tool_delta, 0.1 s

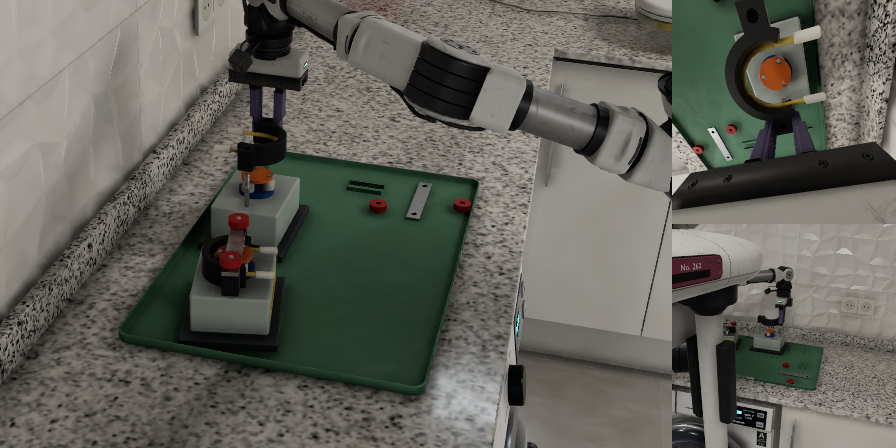R -69 703 1576, 0 100 0, -97 0 22, 22. Base. Camera 1762, 2 48 88, 100 -5 0

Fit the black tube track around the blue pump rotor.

R500500502500500500478
